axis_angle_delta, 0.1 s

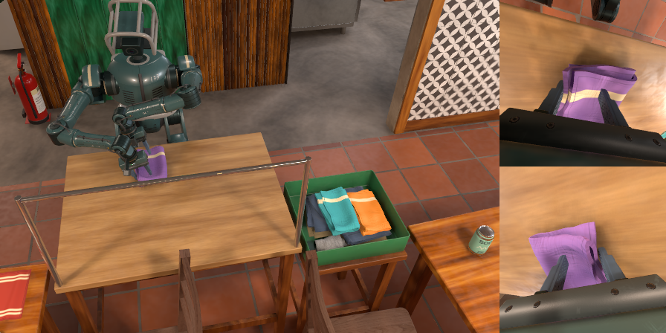R 470 -44 833, -12 26 -96, 0 -97 -26, 52. L 339 -41 834, 13 27 -95, 1 96 28, 57. Base. Camera 1945 79 2242, -70 16 -69, 21 98 1

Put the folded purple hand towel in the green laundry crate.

right position: -0.1 -1.0 0.0; rotation: -1.00 0.01 0.00 4.4; gripper: 7.9
left position: 0.1 -1.1 0.0; rotation: -1.00 -0.04 0.01 4.5; gripper: 7.9
